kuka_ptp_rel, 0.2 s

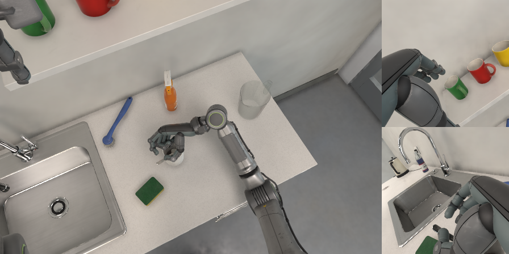R joints 35 22 87 86 -88 13, 633 -134 155, -48 71 -52, 82 58 2, 11, tips 20 34 129, 21 74 130, 8 52 83, -12 48 74, -26 48 66. L joints 131 13 42 15 -112 21, 639 -21 862, 33 -4 -94, -94 12 -33, 114, tips 18 13 147, 25 -124 148, 5 -124 149, -15 -125 145, -33 -123 122. Torso joints 806. Camera 326 -111 1110, 35 -17 -92, -44 -90 0

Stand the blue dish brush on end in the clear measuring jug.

R: PTP_REL {A1 2.80, A2 0.23, A3 -2.63, A4 -2.88, A5 0.40, A6 -4.25}
R: GRIP(23.2)
R: SET_thumb({thumb_x -0.5, thumb_y -4.1, thumb_z 0.1})
R: SET_index({index_x -0.8, index_y 5.0, index_z 0.5})
R: SET_middle({middle_x 0.0, middle_y -0.6, middle_z 3.0})
R: SET_ring({ring_x 0.1, ring_y -0.1, ring_z 2.1})
R: SET_little({little_x -0.3, little_y -0.1, little_z 1.5})
